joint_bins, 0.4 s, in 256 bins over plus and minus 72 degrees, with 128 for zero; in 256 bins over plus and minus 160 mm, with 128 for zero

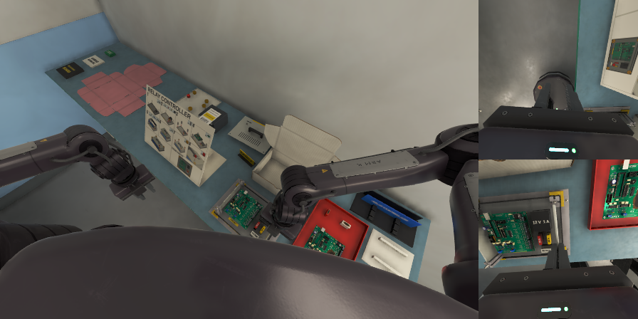R joints 83 28 -119 125 -64 -22 33, 255 -84 110, -5 2 -100, -49 -87 0, 1. L joints 100 95 -125 125 -69 -15 -10, 289 381 147, 0 0 -100, 80 -60 0, 30. Torso joints 845. Base. Head 10 58. Camera 122 14 742, 52 9 -85, 17 -99 0

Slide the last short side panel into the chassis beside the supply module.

126 128 126 125 131 126 125 1 128 128 128 128 128 128 128 69 128 128 128 128 128 128
